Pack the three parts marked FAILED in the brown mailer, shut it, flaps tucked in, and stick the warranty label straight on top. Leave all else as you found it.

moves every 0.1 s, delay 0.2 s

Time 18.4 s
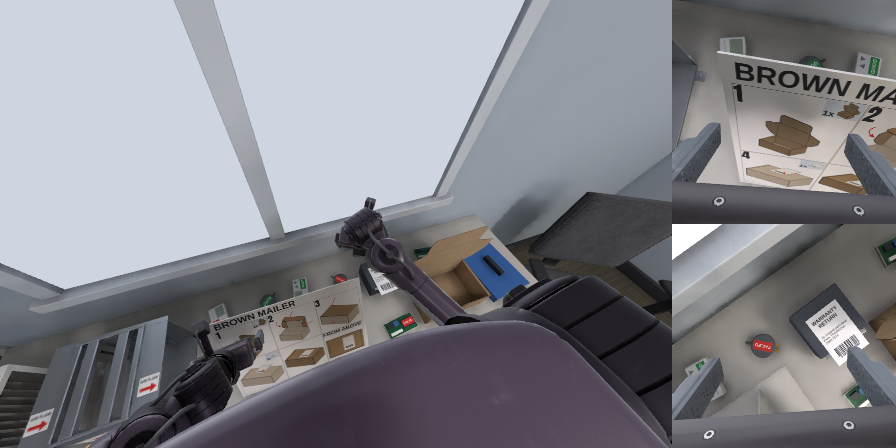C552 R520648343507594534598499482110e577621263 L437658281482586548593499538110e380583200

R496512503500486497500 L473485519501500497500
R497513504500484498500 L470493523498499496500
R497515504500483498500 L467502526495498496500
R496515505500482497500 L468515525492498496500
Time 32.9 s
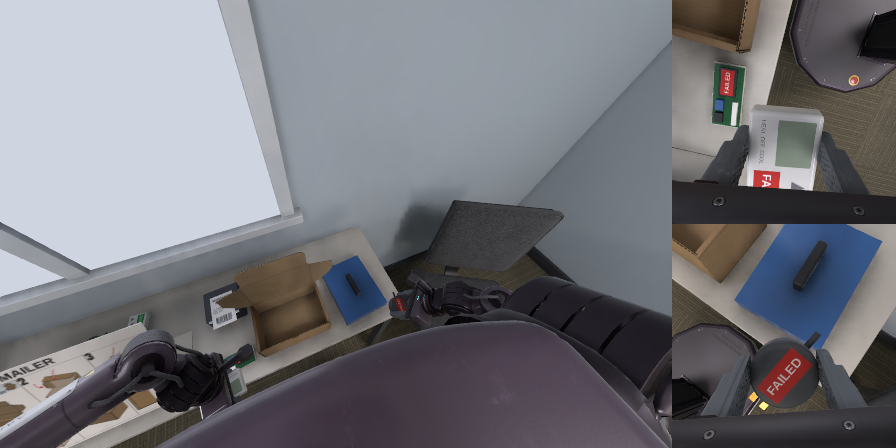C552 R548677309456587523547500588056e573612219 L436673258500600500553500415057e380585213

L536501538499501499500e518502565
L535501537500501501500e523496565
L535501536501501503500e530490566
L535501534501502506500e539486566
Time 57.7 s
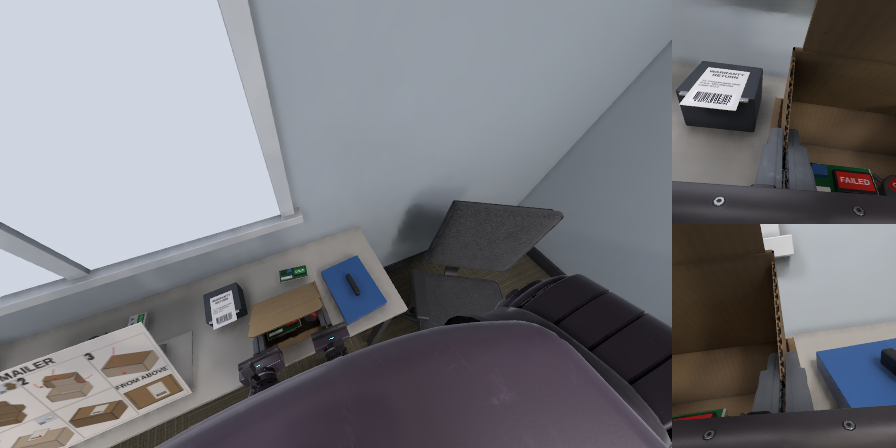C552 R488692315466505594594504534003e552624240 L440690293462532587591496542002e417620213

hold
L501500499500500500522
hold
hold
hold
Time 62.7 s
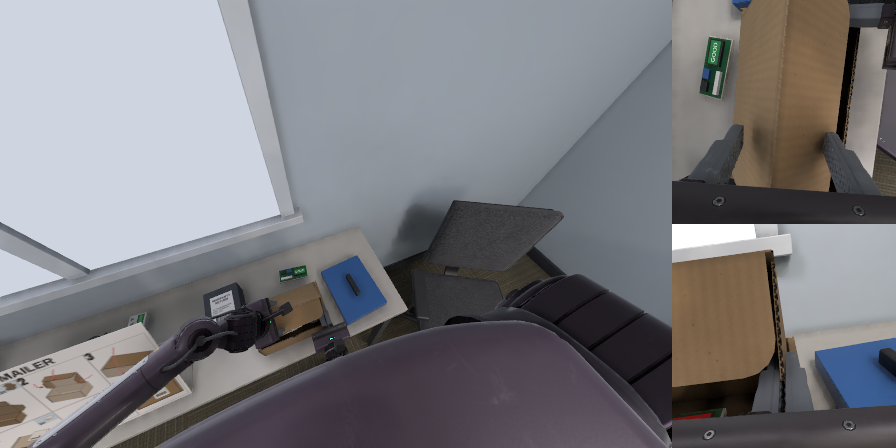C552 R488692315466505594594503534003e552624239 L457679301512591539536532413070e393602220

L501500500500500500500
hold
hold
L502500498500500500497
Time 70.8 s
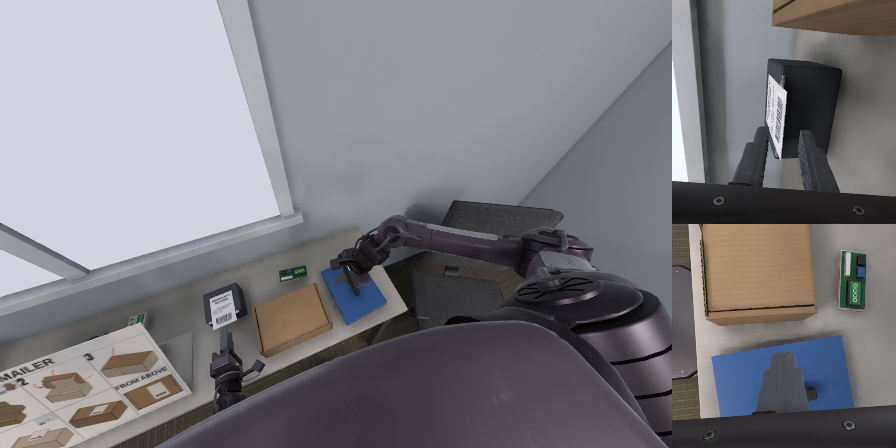C552 R504674327459591501463483591000e599590300 L411700297460520590508598482026e416620215

L494500512
L496500506
L498500501
hold
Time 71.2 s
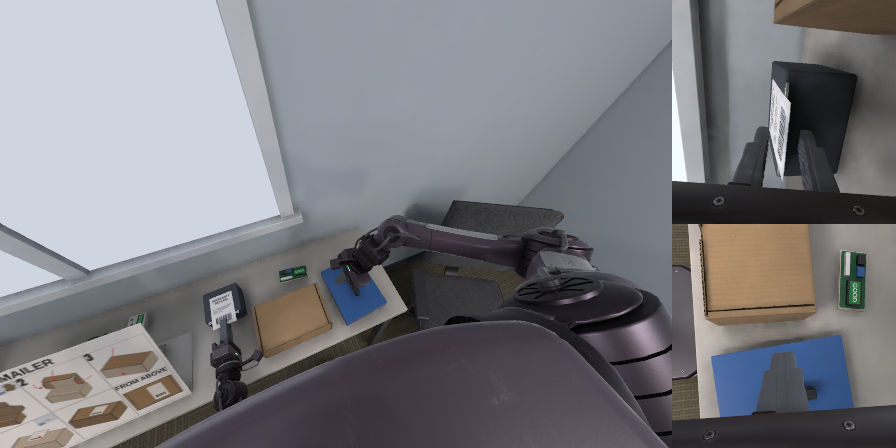C552 R503674327459591501463483591000e599590300 L408700303460517590507598484026e419621218

L500499499500500500497
hold
hold
hold
L500499499501500500497
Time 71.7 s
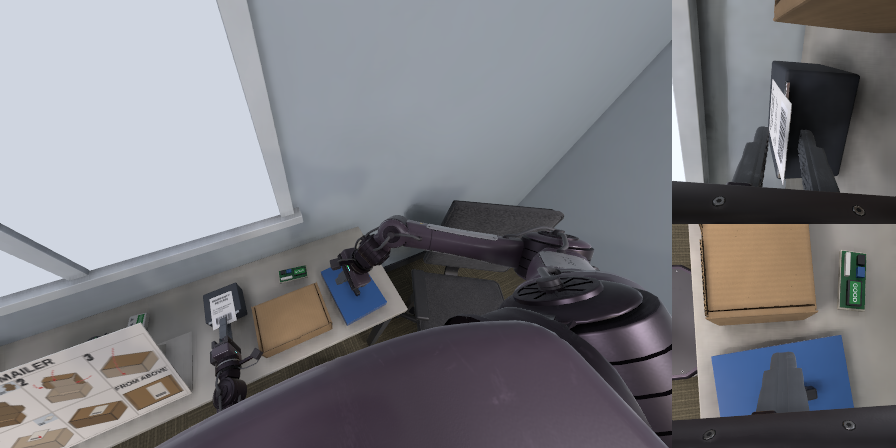C552 R503674327459591501463483591000e599590300 L407700304460518590507598484026e419621218

hold
L500500499500500500497
hold
L500499499500500500497
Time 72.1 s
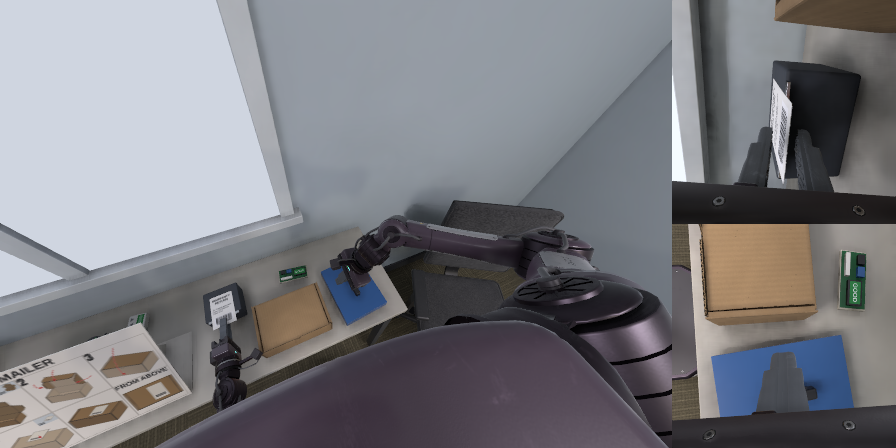C552 R503674327459591501463483591000e599590300 L407700304460517590507599485017e420621219

hold
L500499499500500500497
hold
L500500499500500500497
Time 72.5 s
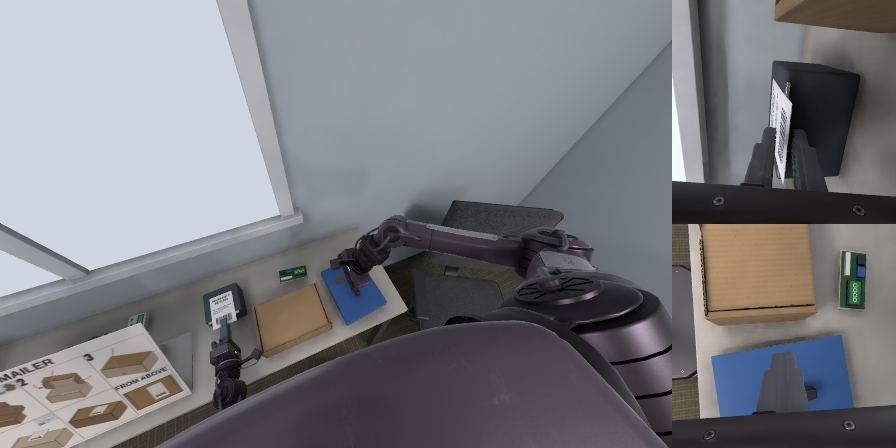C552 R503674327459591501463483591000e599590300 L407700304460517590507598484011e419621218

hold
L500499499500500500497
hold
R498500498 L501502498
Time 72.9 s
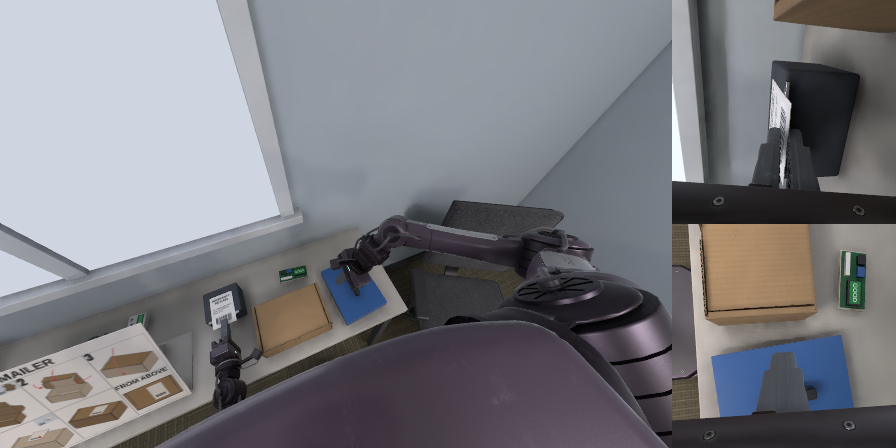C552 R503674327459591501463483591000e599590300 L407700304460517590507599484002e419621219

R484500495 L502501494
R469500490 L505498490
R459499486 L507493484
R457499484 L506486483
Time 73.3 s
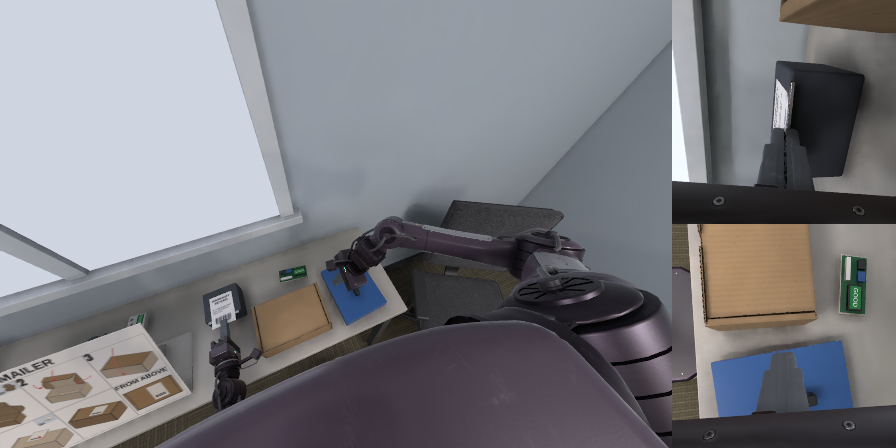C552 R499674326459591500463483591000e597592300 L407699303460517590507599485000e419621218

R456500484 L505480486e484492482
R456500486 L505475489e484491477
R460500487 L504470492e483489476
R466499489 L503469493e484488477
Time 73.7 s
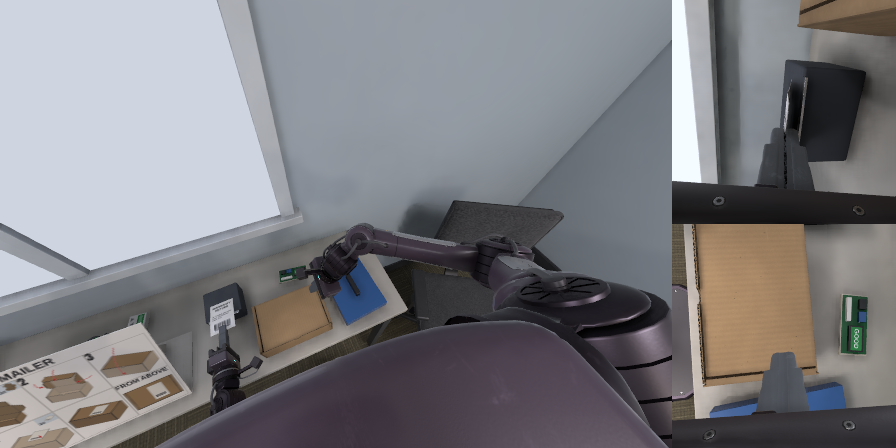C552 R480675320459591501463483591000e584601303 L410693297460518590507598484000e413618212

R480499492 L502479495e491493486
hold
hold
hold
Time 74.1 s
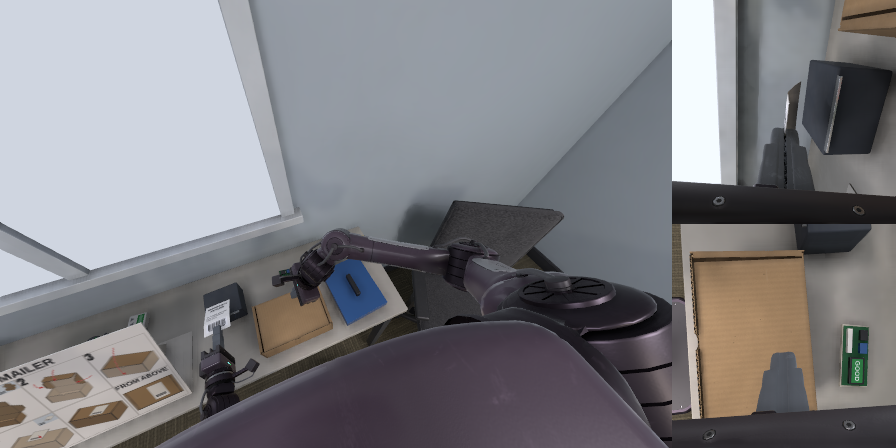C552 R468675316459591501463483591000e572606305 L412683295460518590507598484000e407613203

hold
hold
L522496498e511505493
L543492497500501500500e523510484
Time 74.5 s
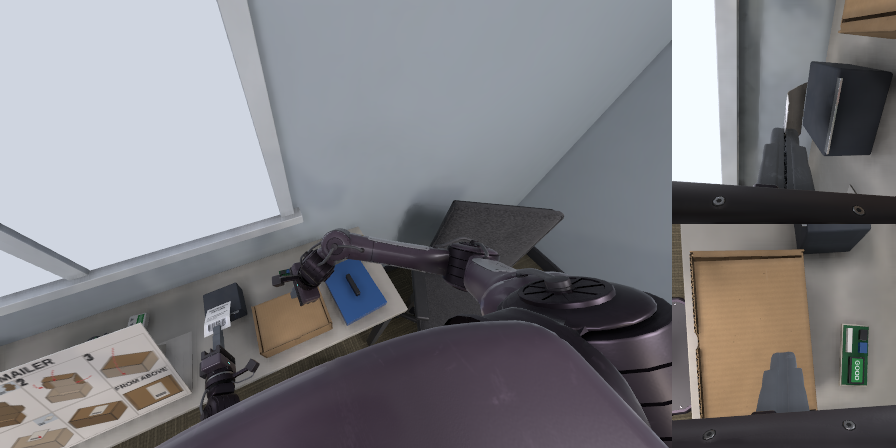C552 R468675316459591501463483591000e571606304 L411683295460517590507598484000e406613203

L552492498e532513482
L553495500500501501500e538514485
L552499503e543514488
L551501505500501500500e546512492
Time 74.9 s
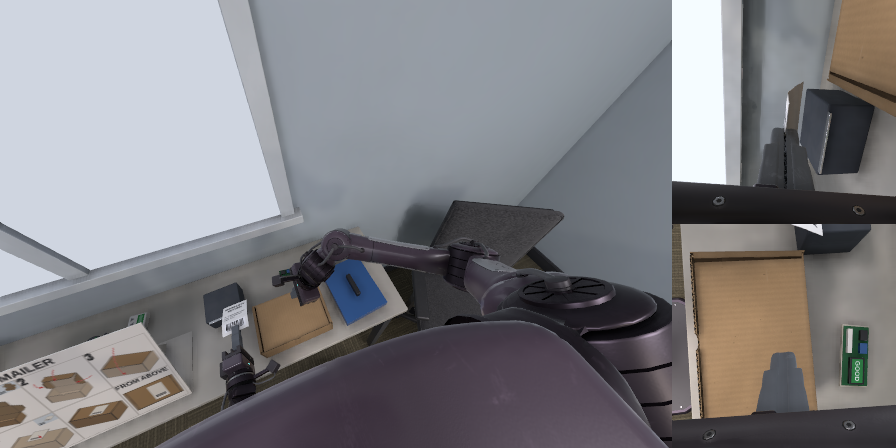C552 R468674316459591501463483591000e572606305 L429681295461518590507598484000e415617197

L551501505501501500500e543510499
L550501504501501500500e542508503
L547503504e542505504
L542505503
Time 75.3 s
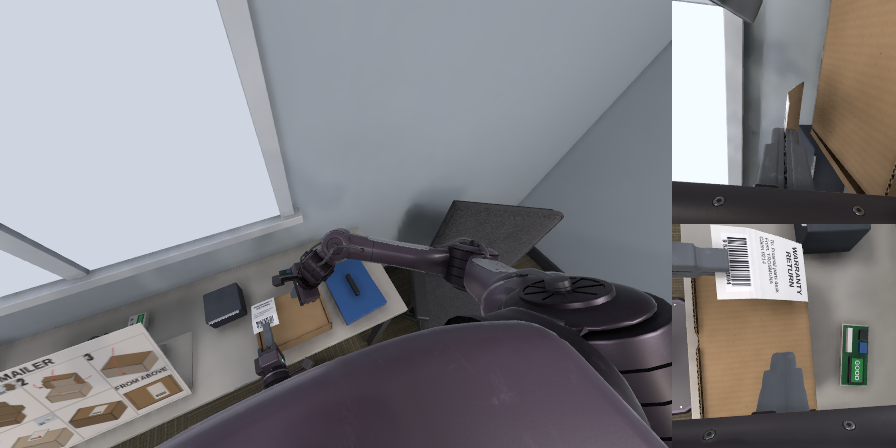C552 R468675316459591501463483591000e571606305 L451681296462517591506599484000e434622194

L527515501
L511525500
L502525500
L500520499
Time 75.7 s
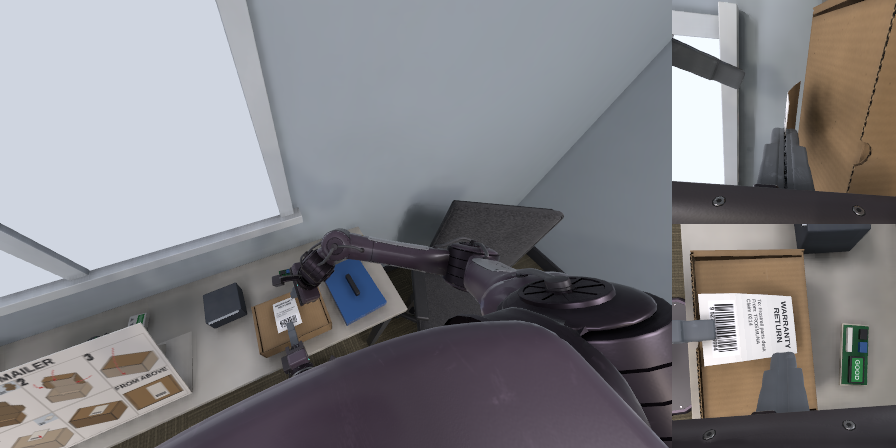C552 R468675316459591501463483591000e571606305 L466686298462517591506599484000e450624197

L500511498
hold
hold
L499500499
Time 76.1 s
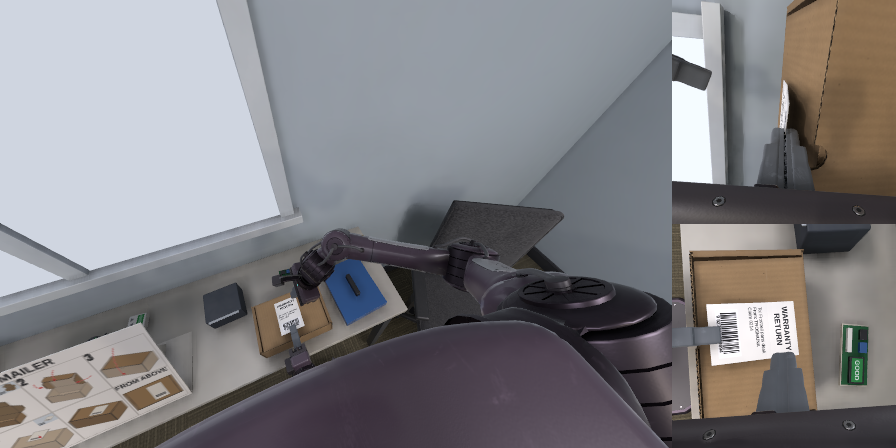C552 R468675316459591501463483591000e571606304 L466693298462517591506599484000e458624202

hold
R493510501
R481527503
R474538504
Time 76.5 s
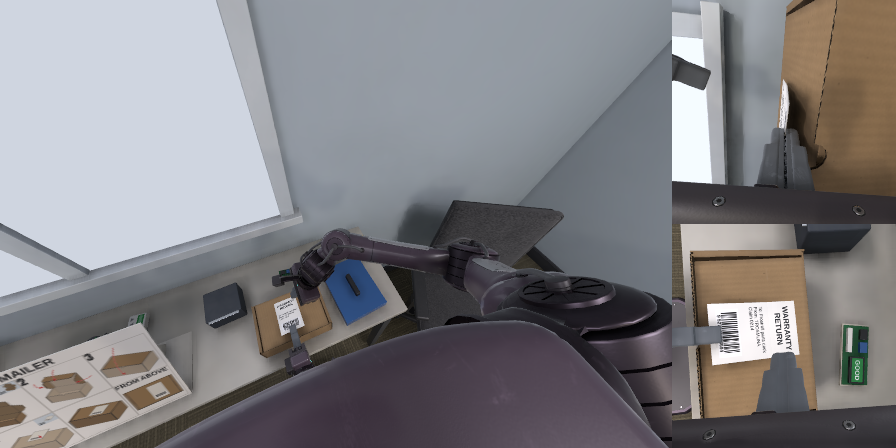C552 R468675317459591501463483591000e571606305 L466693298462517591506599484000e457625203

R475538504
R482533503
R492526500501500500500
R498517499
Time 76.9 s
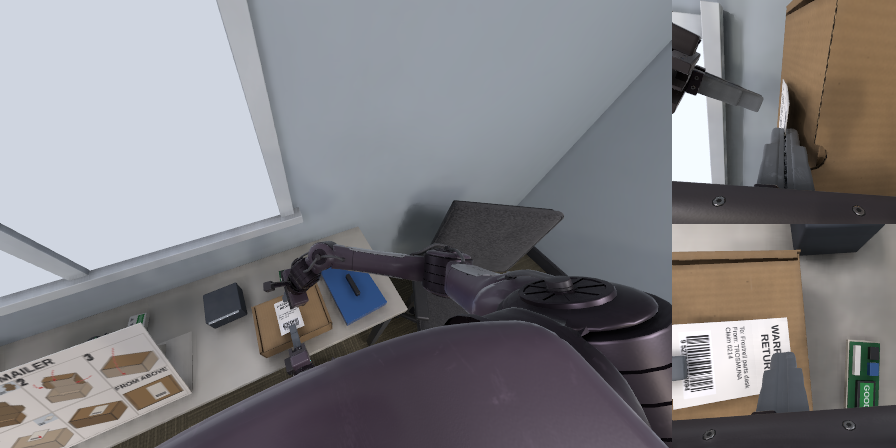C552 R458691319459591500463483591000e560610303 L466693298462517591506599484000e458624202

R501507499
L502499498500501499512
L503497498
R501502500 L504497498
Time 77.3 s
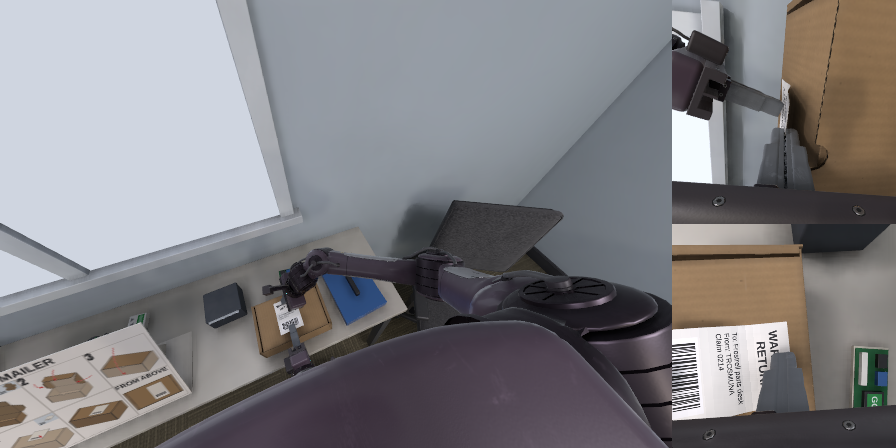C552 R456696319458591501463482591000e556611302 L465693298462517591506599484000e457625203

R501496500 L504498498500501500500
R503493494
R507494484
R508502482
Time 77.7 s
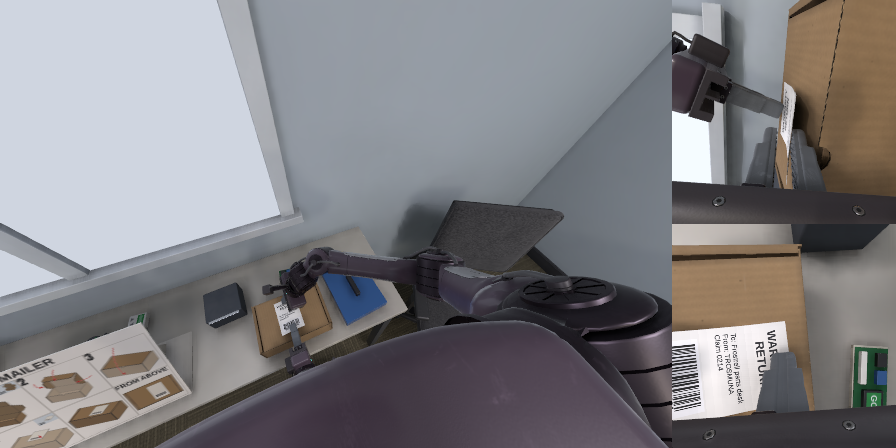C552 R456695319459591501463483591000e557611302 L467692298463517591507598484012e457624202

R504509490
R501510497 L501499496
L502500491
L503500487
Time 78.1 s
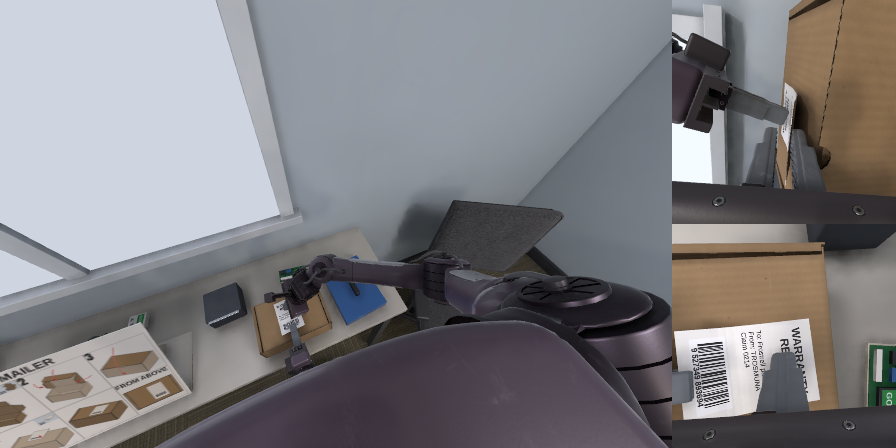C552 R458696314459591501463482591000e560612301 L467692298463517591507599484012e456625202

L504499485
L499497483
L489495478
R499502500 L479490476500503500500e471493469
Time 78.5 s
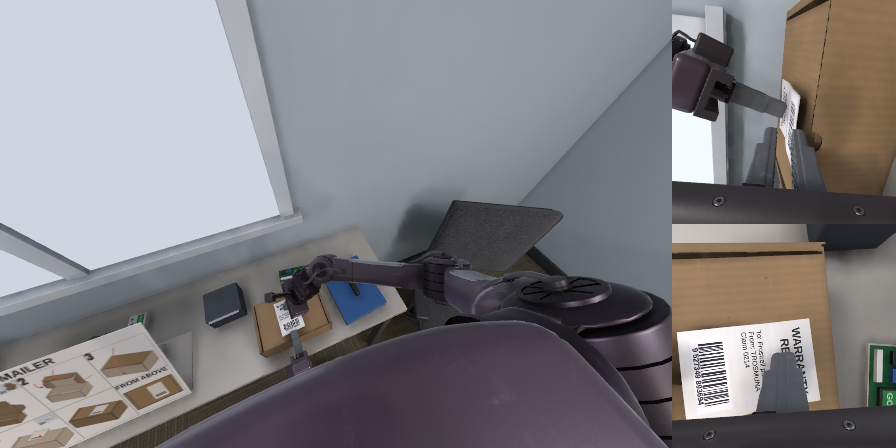C552 R458696314459591501463482591000e559612301 L468692292463517591507598484012e457624199

R499496500 L472485477499508500500e452489464
R502493494 L467480477499511500500
R506494484 L466476475499513499500
R507502482 L466473474498514499500
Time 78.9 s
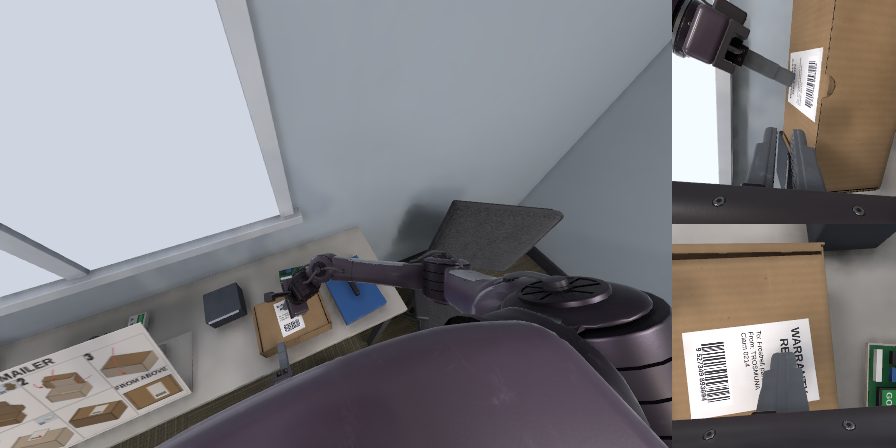C552 R458695314459591501463483591000e559612301 L459687283470519594505598482012e444621187

R504509489 L467472474498514500500
R502510497 L469473476498513500540
L471475478498512500540
L478482484499509500540
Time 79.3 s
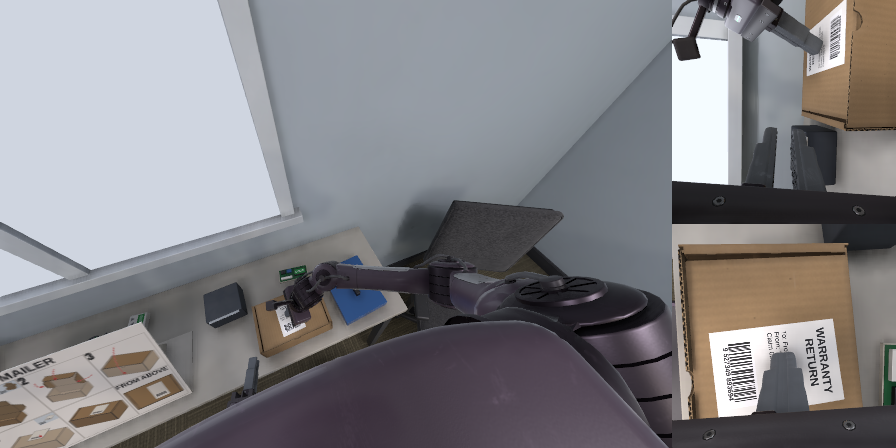C552 R460696309459591501463482591000e563613299 L444676272490522597502597478012e414607177

L489491493500504500540
R502502500 L499498499500501500540
R502496500 L502500500500500500540
R504493495 L501499500501500500529
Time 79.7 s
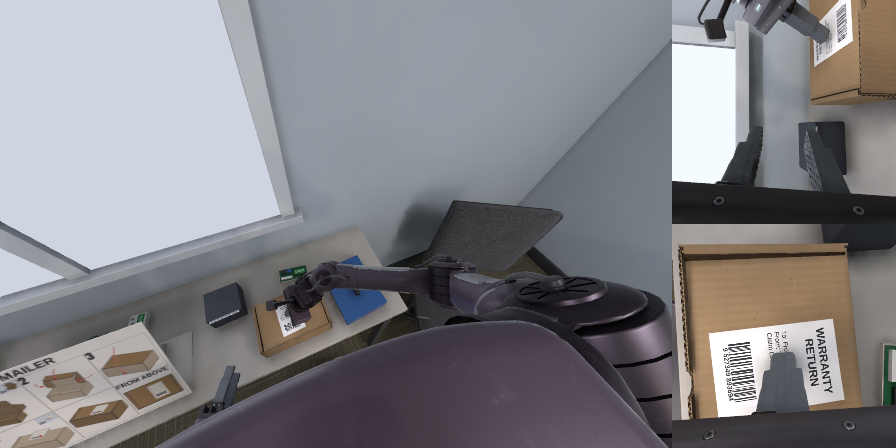C552 R461696309459591501463482591000e563612299 L436669266501525597500597475044e399592176

R507494485 L501499499
R508501482e507500498
R505509489
R501510498
